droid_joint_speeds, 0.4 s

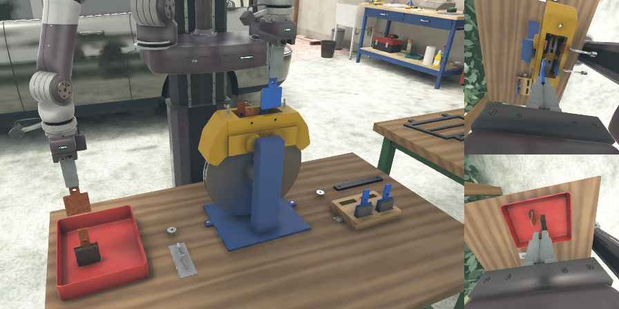R joints 42 45 35 75 1 24 -134, 377 -471 925, 1 0 -100, -100 -2 -1, 5. L joints -24 9 29 96 0 46 115, 397 36 1146, 0 0 -100, -100 -1 0, 5. Torso joints 850. Base. Camera 1196 -398 1377, -82 33 -46, 37 93 1

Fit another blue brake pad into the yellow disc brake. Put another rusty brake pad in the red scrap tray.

[0.00, 0.04, 0.00, -0.02, 0.00, -0.02, 0.00, 1.00, 0.00, -0.01, 0.00, 0.01, 0.00, 0.00, 0.00, 1.00, 0.000, 0.000, 0.000, 0.000]
